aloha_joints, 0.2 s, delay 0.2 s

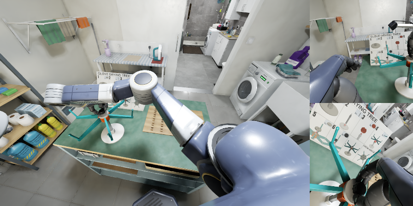R joints -14 97 -101 47 66 -101 106, 596 25 1098, -1 -4 -100, 64 -77 2, 24, tips 14 26 124, 23 64 125, 6 66 124, -10 43 56, -22 42 51. L joints 5 106 108 83 -56 -112 -87, 515 351 1168, 15 -58 -80, -92 21 -32, 96, tips 15 12 123, 21 -106 124, 4 -106 125, -13 -107 122, -28 -104 102. Torso joints 665. Base. Camera 106 -39 1531, 63 -36 -69, -50 -87 0
[0.093, 1.854, 1.883, 1.449, -0.978, -1.958, -1.514, 1.00, 0.015, 0.012, 0.123, 0.021, -0.106, 0.124, 0.004, -0.106, 0.125, -0.013, -0.107, 0.122, -0.028, -0.104, 0.102, -0.238, 1.690, -1.759, 0.815, 1.157, -1.758, 1.856, 0.25, 0.014, 0.026, 0.124, 0.023, 0.064, 0.125, 0.006, 0.066, 0.124, -0.010, 0.043, 0.056, -0.022, 0.042, 0.051, 0.665, 0.000, 0.000, 0.000]

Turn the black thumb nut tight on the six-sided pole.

[0.092, 1.855, 1.883, 1.450, -0.979, -1.958, -1.514, 1.00, 0.015, 0.012, 0.123, 0.021, -0.106, 0.124, 0.004, -0.106, 0.125, -0.013, -0.107, 0.122, -0.028, -0.104, 0.102, -0.474, 1.634, -1.749, 0.311, 1.171, -1.912, 1.971, 0.09, 0.017, 0.043, 0.120, 0.022, 0.057, 0.123, 0.006, 0.060, 0.122, -0.011, 0.042, 0.056, -0.021, 0.041, 0.051, 0.665, 0.000, 0.000, 0.000]
